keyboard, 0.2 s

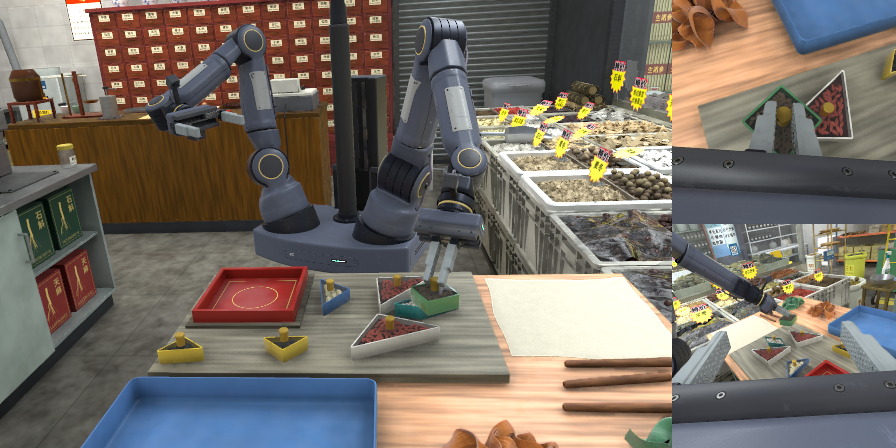R -272 172 1155, 74 7 -67, -67 7 -74, 110. L 149 396 800, -37 68 -64, -87 0 50, 14. Camera 538, -2 34 94, 100 5 0

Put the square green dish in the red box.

L> a33 w19 e8 x14
